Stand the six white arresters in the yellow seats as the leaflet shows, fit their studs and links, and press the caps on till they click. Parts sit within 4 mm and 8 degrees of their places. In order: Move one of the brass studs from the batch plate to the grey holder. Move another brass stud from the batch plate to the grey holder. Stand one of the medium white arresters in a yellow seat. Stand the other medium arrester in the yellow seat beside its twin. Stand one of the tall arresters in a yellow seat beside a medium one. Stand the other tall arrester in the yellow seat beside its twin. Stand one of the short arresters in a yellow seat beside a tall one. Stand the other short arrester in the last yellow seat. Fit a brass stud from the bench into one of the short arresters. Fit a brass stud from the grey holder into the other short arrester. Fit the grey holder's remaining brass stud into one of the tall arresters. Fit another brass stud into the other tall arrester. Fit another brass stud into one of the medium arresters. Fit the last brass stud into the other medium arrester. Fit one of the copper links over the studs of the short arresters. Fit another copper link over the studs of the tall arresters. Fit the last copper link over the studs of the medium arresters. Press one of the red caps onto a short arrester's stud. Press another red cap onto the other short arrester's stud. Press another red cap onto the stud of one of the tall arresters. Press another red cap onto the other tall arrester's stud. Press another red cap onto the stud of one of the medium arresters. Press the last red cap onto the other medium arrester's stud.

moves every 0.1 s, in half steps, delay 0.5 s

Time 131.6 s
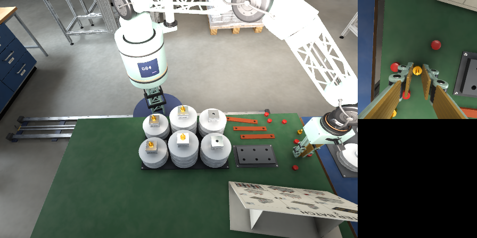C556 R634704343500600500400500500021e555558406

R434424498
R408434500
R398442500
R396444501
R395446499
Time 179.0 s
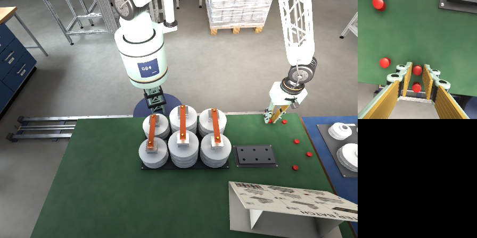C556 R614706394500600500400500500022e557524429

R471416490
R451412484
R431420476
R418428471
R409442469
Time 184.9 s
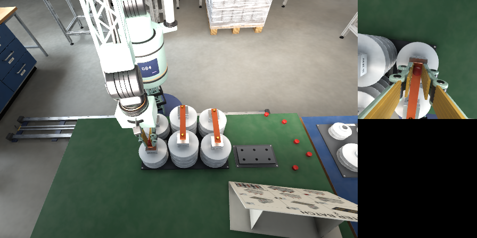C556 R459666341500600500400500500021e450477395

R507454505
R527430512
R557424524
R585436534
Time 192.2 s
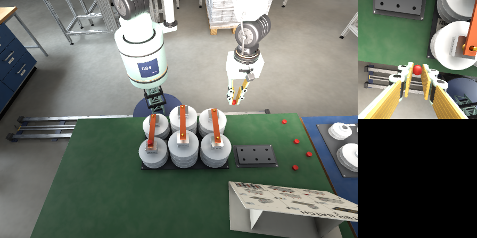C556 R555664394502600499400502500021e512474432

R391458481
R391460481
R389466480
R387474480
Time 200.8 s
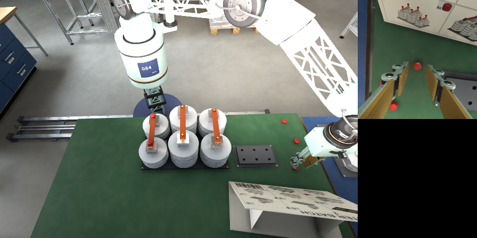C556 R626696326500600500400500500042e548558398

hold
hold
R500500500500500500460
R500500500500500500460
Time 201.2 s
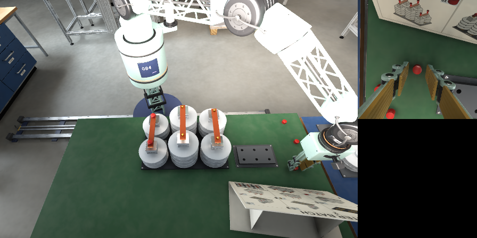C556 R626705326500600500400500500042e549565397

R500500500500500500460
R500500500500500500460
hold
hold
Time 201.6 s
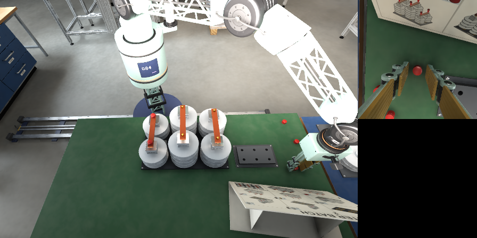C556 R626706326500600500400500500042e549565397

R498496500
R496468501
R488436501
R468410503
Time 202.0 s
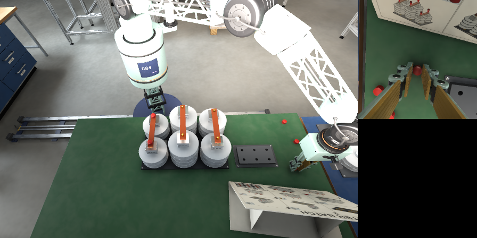C556 R626706326500600500400500500022e549565397

R446408506
R426416508
R412426511
R400440512
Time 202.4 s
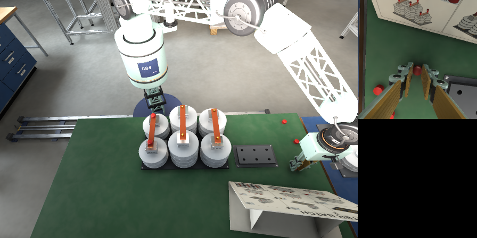C556 R625704326500600500400500500021e549562397

R394446513
R394452513
R394452511
R394452511
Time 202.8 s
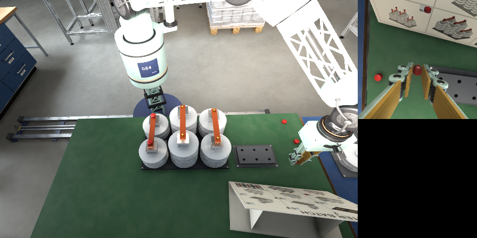C556 R616686327502600498400502500021e542540399

R394452511
R394452513
R394452511
R394450513
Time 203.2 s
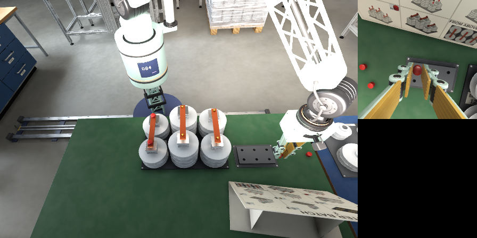C556 R594674330502600498400502500021e529518400

R394452511
R394452511
R394452511
R394452511
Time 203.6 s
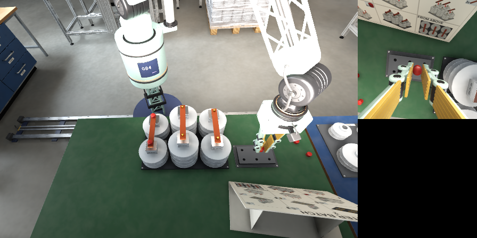C556 R572664332502600498400502500021e515501402

R394452511
R394452511
R394452511
R396454511
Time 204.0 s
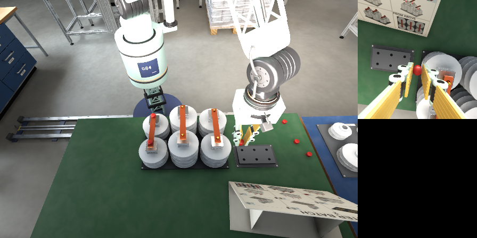C556 R550654335502600498400502500021e501487405

R400456510
R410462510
R420468508
R436480506
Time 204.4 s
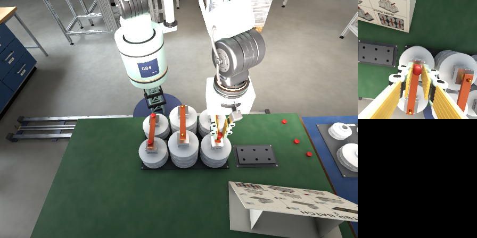C556 R528644338502600499400502500021e486475410

R449486503
R468498503
R480504500
hold
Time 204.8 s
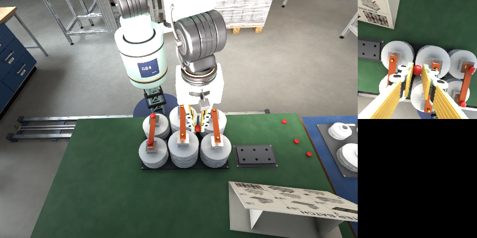C556 R508635340502600499400502500021e472465416

hold
hold
hold
R500524500
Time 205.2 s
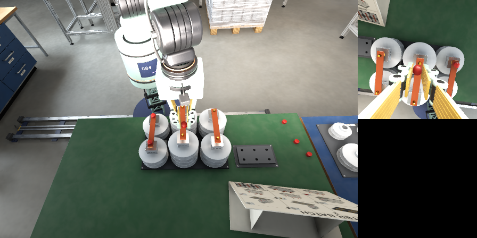C556 R497631341501600500400501500021e466462418

R500548500
R500558500
R500550500
R498540502
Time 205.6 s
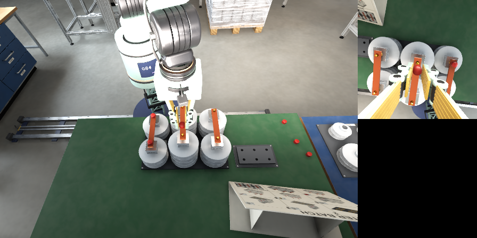C556 R496632341500600500400500500021e466462418

R500542500
R500540502
R500540500
R500526500
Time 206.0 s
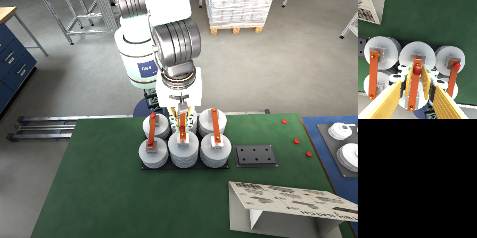C556 R496640341500600501400500500021e468466413

hold
R500508500
R500502500
hold
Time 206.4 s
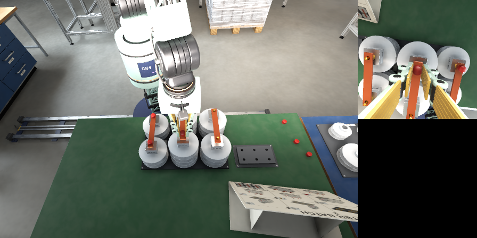C556 R496648341500600500400500500021e470470408

hold
R500502500500500500521
hold
hold
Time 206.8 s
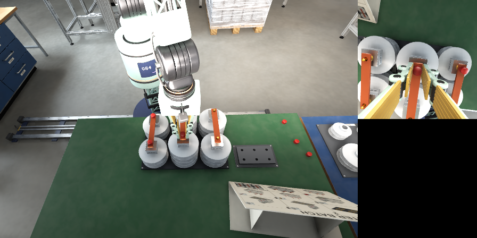C556 R496650341500600500400500500021e470471407

hold
hold
hold
R504482501
R511454502
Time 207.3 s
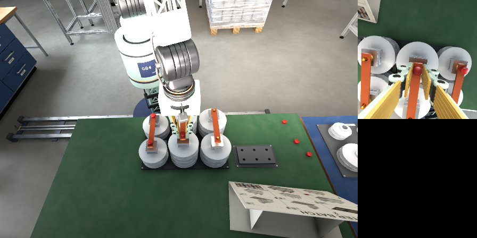C556 R496651341500600500400500500028e470471407

R536444504
R574464510
R605496513
R616514517
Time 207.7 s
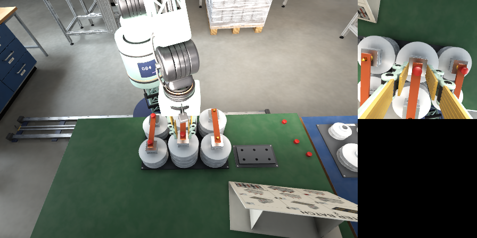C556 R496651341500600500400500500043e470471407

R614524516
R612530514
R612534516
R612538516
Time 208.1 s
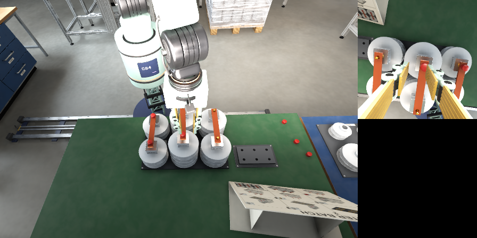C556 R503642342500600499400500500043e472467413

R612540514
R610542514
R610544516
R608546517
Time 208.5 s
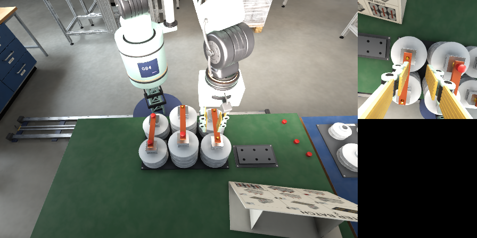C556 R527646345498600500400498500043e487473413

R606548515
R607550513
R607550513
R605550513
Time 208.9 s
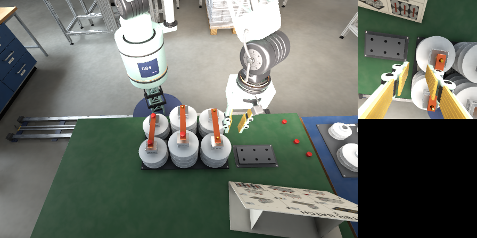C556 R550653349498600500400498500043e503482412

R606550515
R606552515
R606552515
R607550513
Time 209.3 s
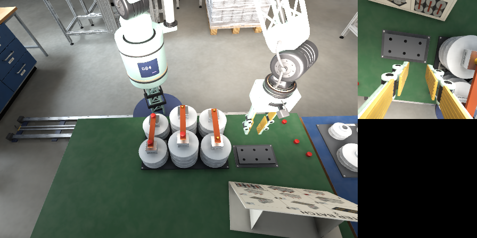C556 R573663352498600500400498500043e518494412

R607550513
R607552513
R605552513
R601552512
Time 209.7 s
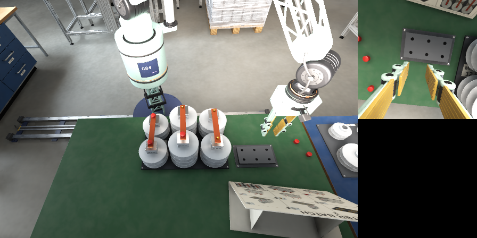C556 R595673355498600501400498500043e533507412

R589548511
R572546509
R550536505
R529528502
